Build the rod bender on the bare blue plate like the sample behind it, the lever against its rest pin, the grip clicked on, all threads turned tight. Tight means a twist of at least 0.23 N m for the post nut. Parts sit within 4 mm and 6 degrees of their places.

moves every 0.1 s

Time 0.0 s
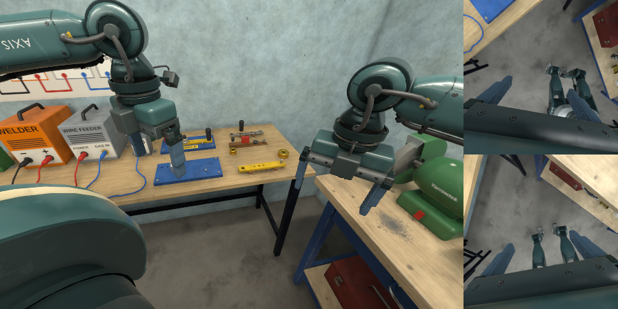C535 R548569311500600500584500445110e600526258 L464555322500600500584500445110e393511299 E534535

hold
B502501503
B507503510
B513507520
B520510530
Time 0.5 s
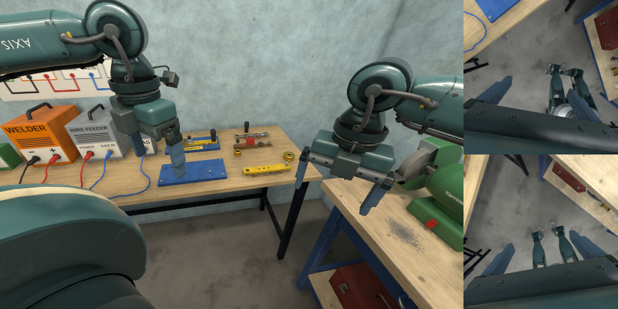C535 R548569312500600500584500445110e600526256 L464554322500600500584500445110e394511299 E534535

B526514539
B532517548
B537520556
B542523563
B545525568
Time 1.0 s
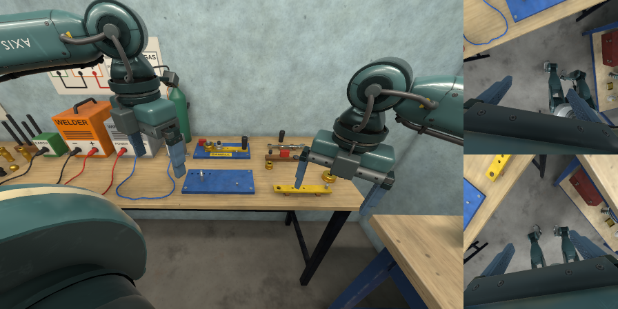C535 R548569312500600500584500445110e601526253 L464554322500600500584500445110e394511299 E534535

B548528574
B549529577
B551530579
B552530581
B551530580
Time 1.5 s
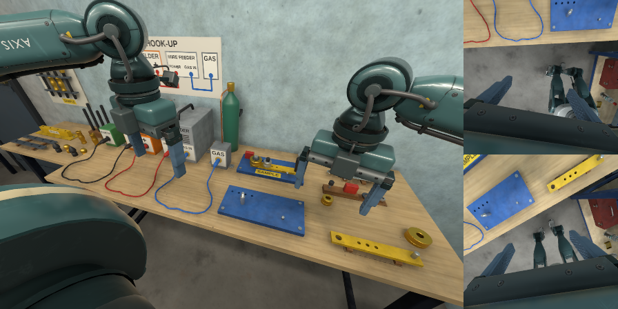C535 R548569311500600500584500445110e600526258 L464555322501600500584500445110e393511299 E534535

B551530579
B549528576
B547526572
B543524566
B540522561
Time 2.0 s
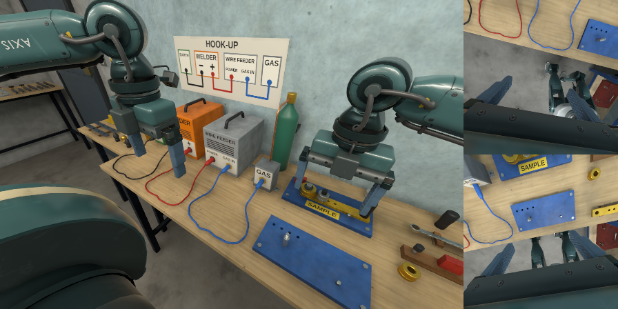C535 R548569311500600500584500445110e601526253 L464555322501600500584500445110e394511299 E534535

B535520554
B529516545
B524512536
B518509527
B511506517
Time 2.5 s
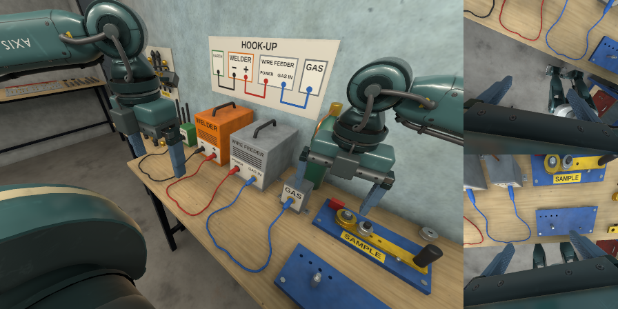C535 R548569311500600500584500445110e600526257 L464555322501600500584500445110e393511298 E534535

B505503507
hold
hold
hold
hold
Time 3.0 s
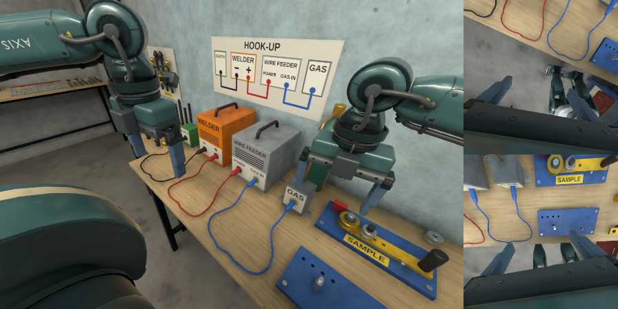C535 R548569312500600500584500445110e600526258 L464555322500600500584500445110e393511299 E534535

E499500
E487503
E463508
E431514
E399520
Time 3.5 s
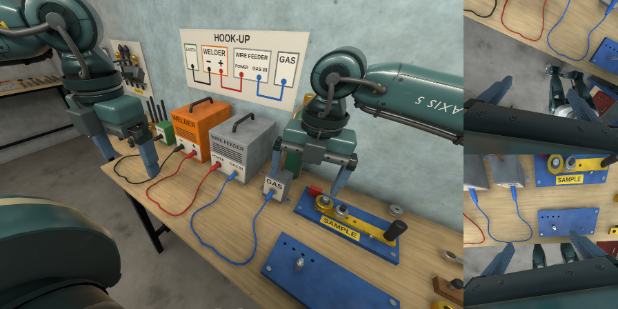C537 R532568319500600500592500461110e593525276 L447554314500600500592500461110e382510278 E523537

E373525
E356529
E348531
E352530
E366527
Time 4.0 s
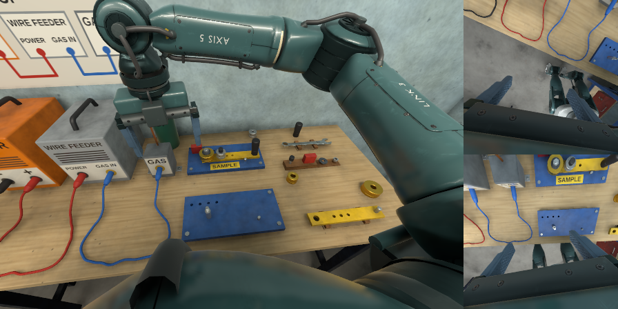C546 R460565318500600500593500537110e534522330 L403551255500600501593500537110e381507184 E479546

E390522
E421516
hold
hold
hold
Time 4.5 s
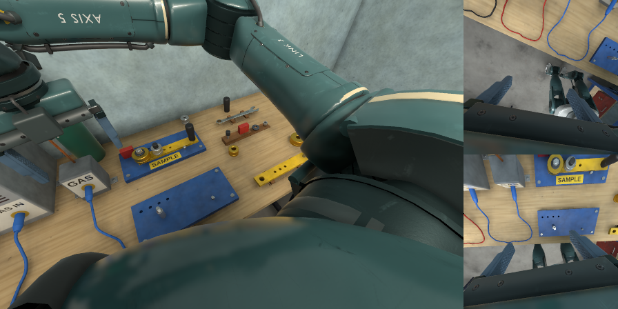C550 R433564300500600500575500566110e498521336 L400549221500600501575500566110e404506147 E459550

hold
hold
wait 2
R511505504500505500460
R523510508500510500460
R534515513500515500460
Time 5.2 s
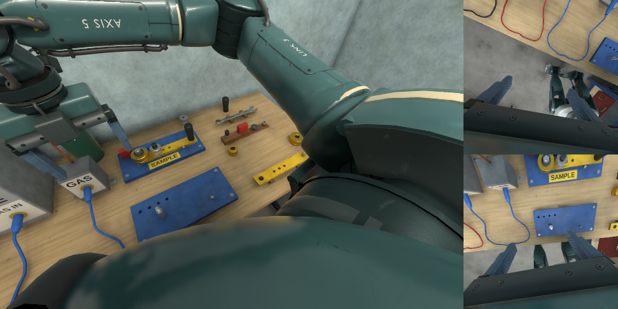C550 R439567302500600500581500558097e502522339 L400549221500600501575500566110e404506147 E459550

R542519515500519500460
R547521516500521500460
R547521517499521499500
R547521517499521499500
R548521517500522500500
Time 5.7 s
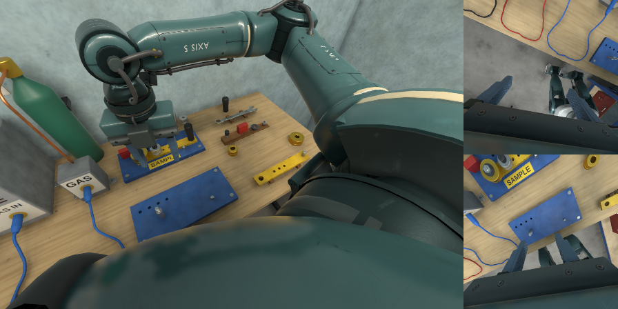C550 R464578311500600500597500522053e527528349 L400549221500600501575500566110e404506147 E459550

R548522517500522499500
R548521517500521499500e554509501
R547521517500521499500e557508497
R548521517500521500500e559510491
R547521517500521500500e558511486
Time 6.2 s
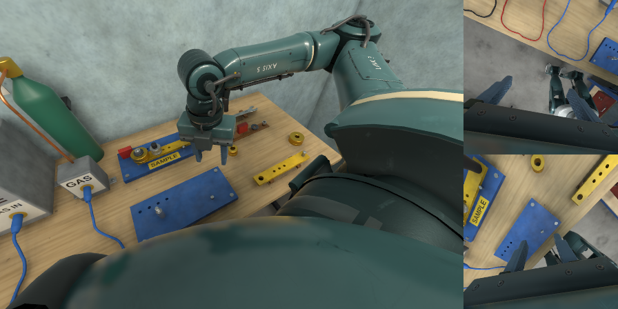C550 R490590320499600500598501482052e558534348 L400549221500600501575500566110e404506147 E459550

R548521517500521499500e559509481
R548521517500522499500
R548521517500521499500
R548521517500521500500
R548521517501521500500
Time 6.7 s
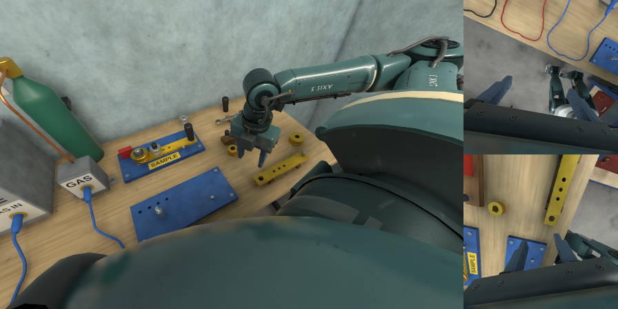C550 R516601330499600499583500444052e589538333 L400549221500600501575500566110e404506147 E459550

R548521517501521499500
R548521517500521499500
R546521516500521500500
R542521515500520500500e523497469
R533518512500515499500
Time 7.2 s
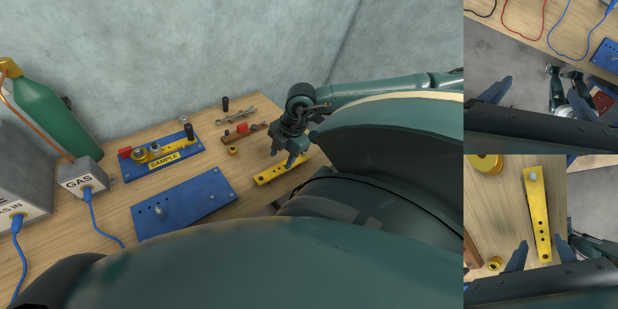C550 R540613339500600499556500417052e606536313 L400549221500600501575500566110e404506147 E459550

R522513508500509500500
R511507504501504500500
hold
hold
hold
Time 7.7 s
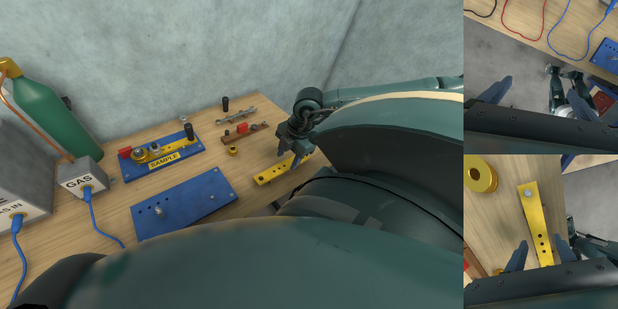C550 R544615340500600500552500414052e609535309 L400549221500600501575500566110e404505147 E459550

R498506500
R497512500
R498516500
R499516500
R500513500
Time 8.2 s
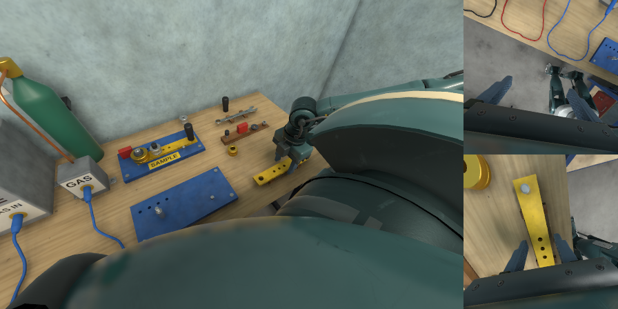C550 R543622340500600500552500414052e607536313 L400549221500600500575500566110e404505147 E459550

R500509500
R500505500
hold
R500500500
R500500500500500500460
R500500500500500500460
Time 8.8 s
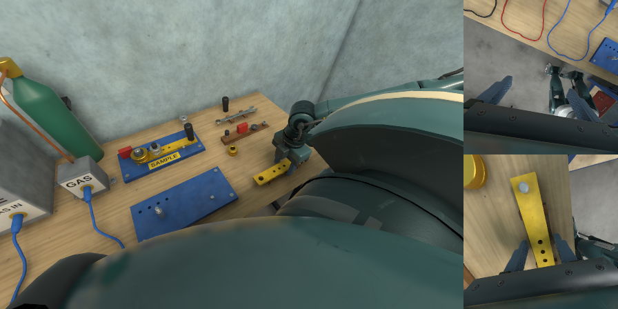C550 R543624340500600500552500414048e606536314 L400549221500600501575500566110e404505147 E459550

R500500500500500500460
R500500500500500500461
hold
hold
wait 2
R496489498
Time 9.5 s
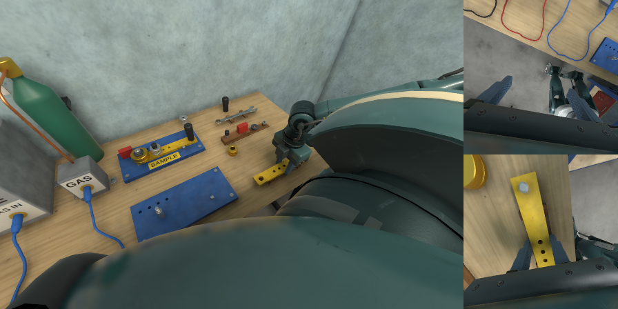C550 R543624340500600500551500414036e606536314 L400549221500600500575500566110e404505147 E459550

R489478496
R474473490
R460474484500500500500
R452481481
R449487480
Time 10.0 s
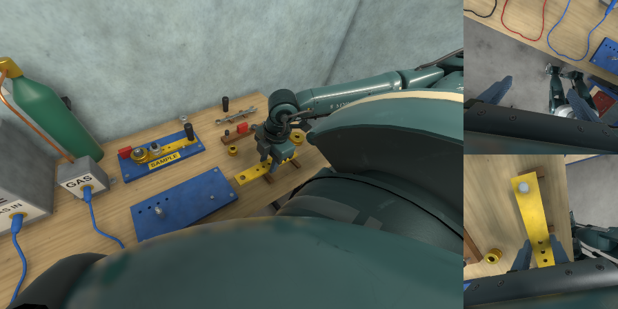C550 R525613332500600500551500414036e600538322 L400549221500600500575500566110e404505147 E459550

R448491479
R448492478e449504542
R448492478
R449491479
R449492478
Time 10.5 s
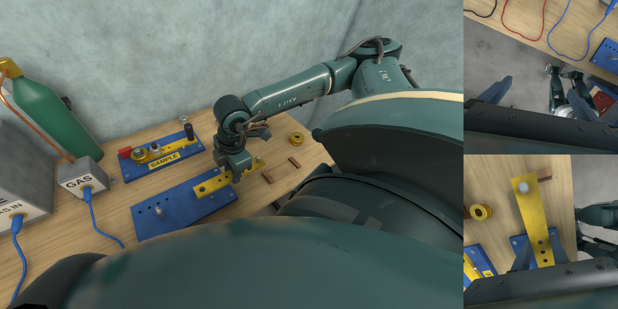C550 R497609320500600500551500414036e571541344 L400549221500600500575500566110e404505147 E459550

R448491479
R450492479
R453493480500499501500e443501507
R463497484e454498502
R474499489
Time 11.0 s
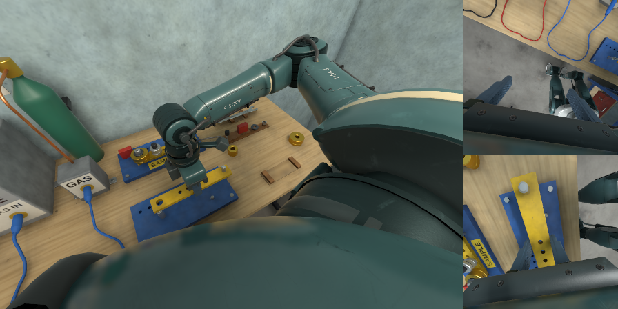C550 R474607311500600500552500415036e539542350 L400549221500600500575500566110e404506147 E459550

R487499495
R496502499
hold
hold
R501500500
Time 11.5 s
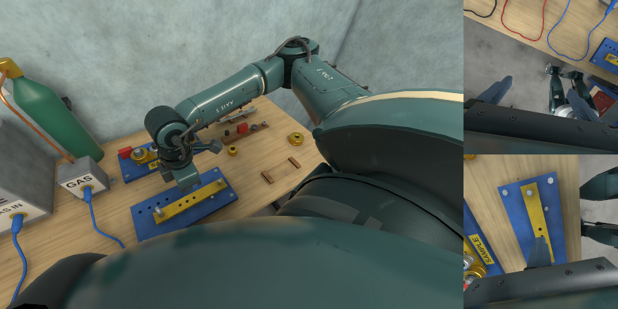C550 R471607310500600500552500415000e535542350 L400549221500600501575500566110e404506147 E459550

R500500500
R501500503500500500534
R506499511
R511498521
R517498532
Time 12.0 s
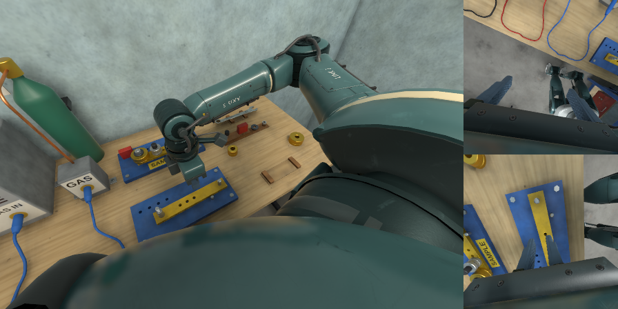C550 R475607316500600500552500415026e540542350 L400549221500600501575500566110e404506147 E459550

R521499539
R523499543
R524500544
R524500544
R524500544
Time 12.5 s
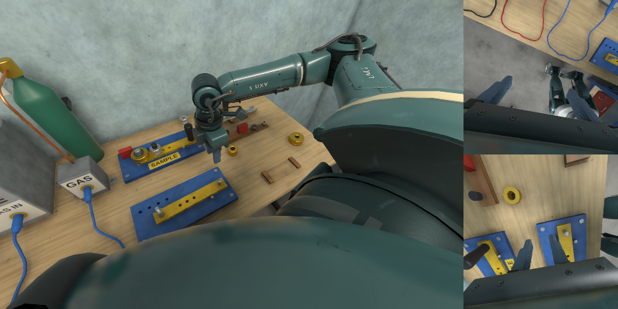C550 R487606340499600500552500415034e560540348 L400549221500600501575500566110e404506147 E459550

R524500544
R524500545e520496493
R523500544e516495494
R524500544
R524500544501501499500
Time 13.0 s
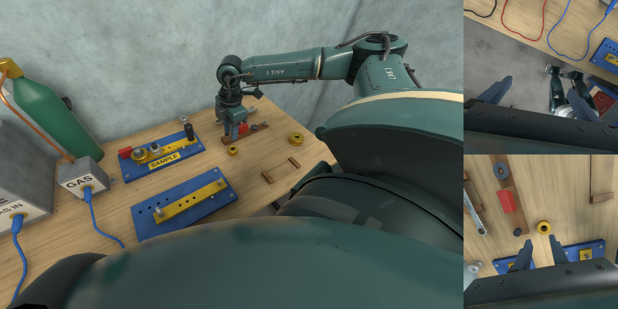C550 R500607364500600500552500414034e571539344 L400549221500600501575500566110e404506147 E459550

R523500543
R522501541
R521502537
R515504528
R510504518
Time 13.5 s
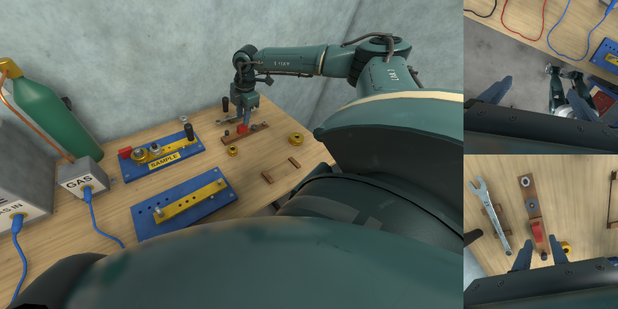C550 R510608383500600500551500414034e573540343 L400549221500600501575500566110e404506147 E459550

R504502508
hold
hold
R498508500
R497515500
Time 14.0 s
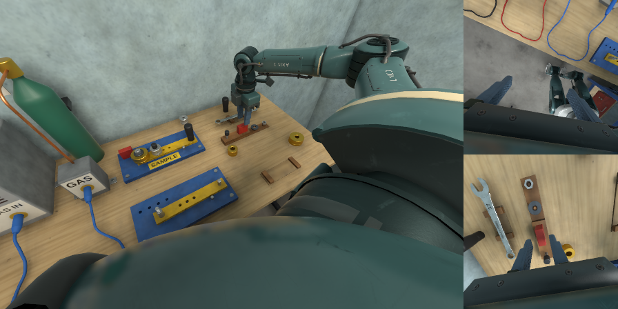C550 R510610384500600500551500414034e572540343 L400549221500600501575500566110e404506147 E459550

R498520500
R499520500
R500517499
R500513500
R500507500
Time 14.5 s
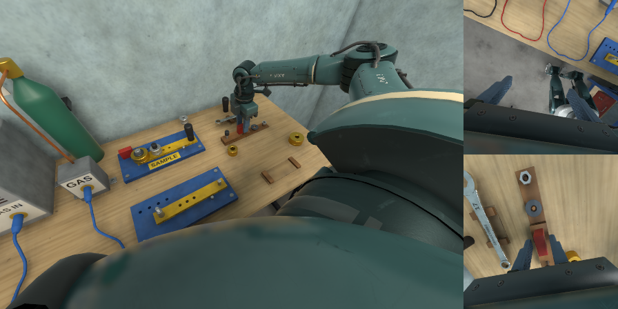C550 R510619384500600500551500414034e570543344 L400549221500600501575500566110e404506147 E459550

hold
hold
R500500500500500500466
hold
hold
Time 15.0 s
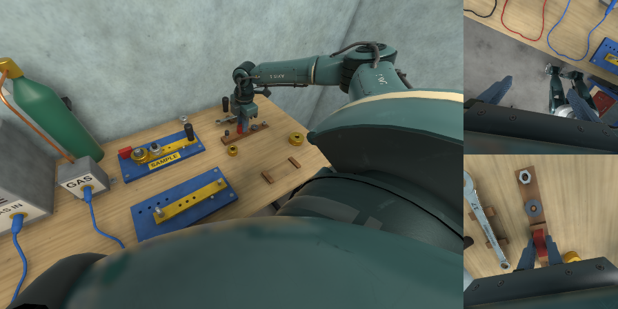C550 R510619384500600500551500414018e570543344 L400549221500600501575500566110e404506147 E459550

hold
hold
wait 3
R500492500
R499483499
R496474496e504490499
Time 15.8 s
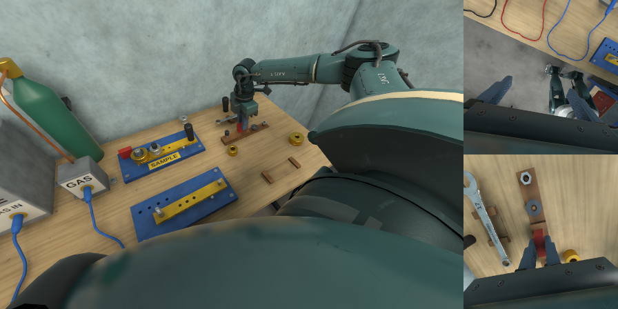C550 R509616384500600500551500414017e571542344 L400549221500600500575500566110e404506147 E459550

R491470490e502488500
R480474478
R470483467
R465492462
R464498461
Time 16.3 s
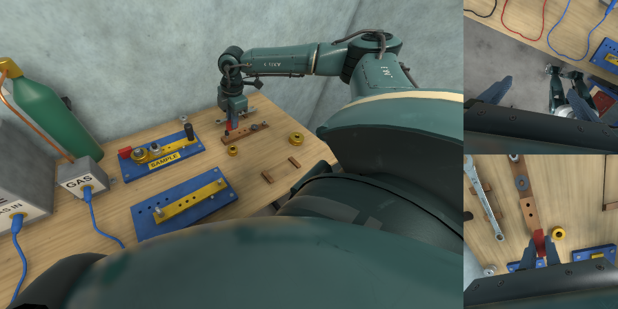C550 R498605371500600501551500414017e568539345 L400549221500600500575500566110e404506147 E459550

R464502460
R464503460
R464502460e471499508
R464502460
R465502460
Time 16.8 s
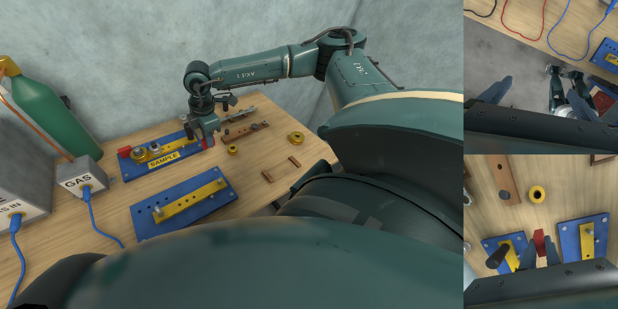C550 R480605351501600501551500414017e553538349 L400548221500600500575500566110e404505147 E459550

R465503460
R465503461
R464502461
R464502460
R465503460
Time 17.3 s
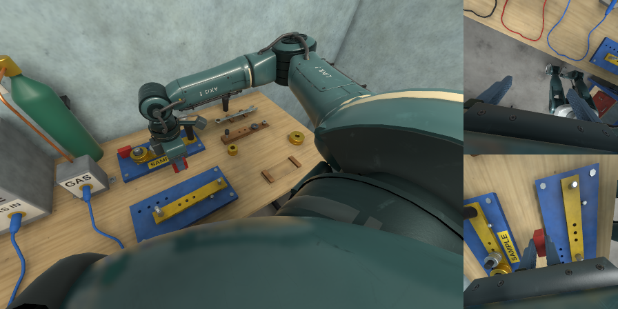C550 R459607327501600500551500414017e530541350 L400548221500600500575500566110e404505147 E459550

R465503460
R465503461
R466505463500500501500e458502485
R469508465
R477511474
